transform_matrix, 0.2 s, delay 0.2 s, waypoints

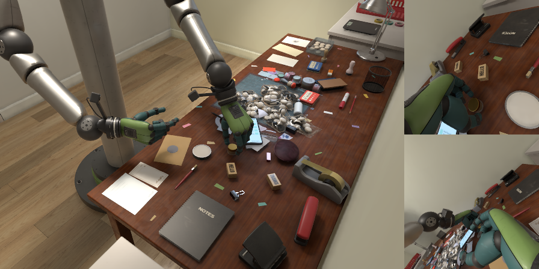R 563 -10 123, -4 100 -4, 100 4 0, 33, tips 16 13 125, 15 78 126, 6 44 74, -10 40 66, -22 39 59. L 704 124 25, 0 -1 -100, -100 8 0, 24, tips 15 -20 124, 15 -73 125, 6 -43 74, -10 -40 66, -21 -39 60. Camera 1168 -361 648, -59 47 -65, 62 79 0
right matrix: 0.001 0.999 -0.038 0.563 0.036 0.038 0.999 -0.010 0.999 -0.002 -0.036 0.123; gripper: 0.033; thumb: 0.016 0.013 0.125; index: 0.015 0.078 0.126; middle: 0.006 0.044 0.074; ring: -0.010 0.040 0.066; little: -0.022 0.039 0.059
left matrix: -0.082 -0.997 0.001 0.704 -0.997 0.082 -0.007 0.124 0.007 -0.001 -1.000 0.025; gripper: 0.024; thumb: 0.015 -0.020 0.124; index: 0.015 -0.073 0.125; middle: 0.006 -0.043 0.074; ring: -0.010 -0.040 0.066; little: -0.021 -0.039 0.060

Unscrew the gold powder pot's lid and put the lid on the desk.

right matrix: 0.001 0.999 -0.038 0.563 0.036 0.038 0.999 -0.010 0.999 -0.003 -0.036 0.122; gripper: 0.030; thumb: 0.016 0.015 0.124; index: 0.015 0.077 0.125; middle: 0.007 0.043 0.073; ring: -0.010 0.040 0.065; little: -0.021 0.039 0.059
left matrix: -0.089 -0.996 -0.007 0.703 -0.996 0.089 -0.001 0.125 0.002 0.007 -1.000 0.025; gripper: 0.016; thumb: 0.015 -0.026 0.125; index: 0.015 -0.070 0.125
